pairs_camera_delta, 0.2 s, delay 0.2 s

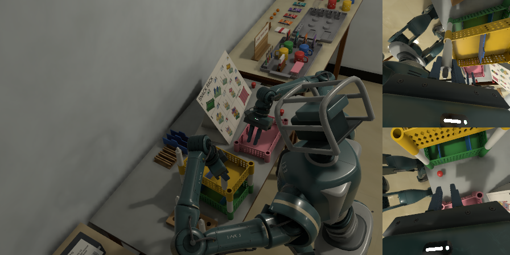R 264 58 1513, -21 91 35, -79 -37 49, 20. L 117 166 1239, 44 54 72, -38 -61 69, 23. Base. Camera 1291, -10 -71 -70

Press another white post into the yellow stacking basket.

R: position x=+0 y=+0 z=+0 | L: position x=+13 y=+2 z=+7 rotation rx=+0.3 ry=+0.2 rz=-0.3 grip=-23 | base forward=+0 left=+0 turn_left=+0.0
